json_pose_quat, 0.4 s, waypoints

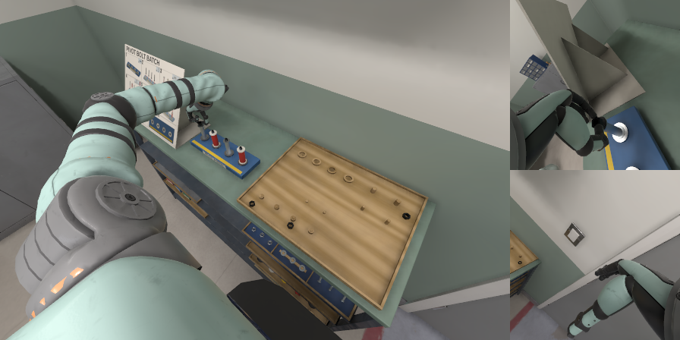R 406 -350 507, 0 0 -100, 100 0 0, 81, tips 13 -10 103, 18 89 104, 3 90 105. L 428 638 93, -1 0 -100, 31 -95 0, 6, tips 14 -25 90, 15 -51 91, 5 -37 60. Base. Head 40 47. Camera 99 52 581, 45 44 -77, 64 -76 -6
{"right": {"position": [0.406, -0.350, 0.507], "rotation": [0.001, -0.707, -0.707, 0.001], "gripper": 0.081, "thumb": [0.013, -0.010, 0.103], "index": [0.018, 0.089, 0.104], "middle": [0.003, 0.090, 0.105]}, "left": {"position": [0.428, 0.638, 0.093], "rotation": [0.000, -0.988, -0.157, 0.003], "gripper": 0.006, "thumb": [0.014, -0.025, 0.090], "index": [0.015, -0.051, 0.091], "middle": [0.005, -0.037, 0.060]}, "base": [0.000, 0.000, 0.000], "head": [0.701, 0.819]}

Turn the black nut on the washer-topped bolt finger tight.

{"right": {"position": [0.405, -0.351, 0.507], "rotation": [0.002, -0.707, -0.707, 0.000]}, "left": {"position": [0.428, 0.639, 0.094], "rotation": [-0.001, -0.987, 0.159, 0.000], "gripper": 0.000, "thumb": [0.015, -0.032, 0.088], "index": [0.016, -0.046, 0.089], "middle": [0.005, -0.037, 0.057]}}
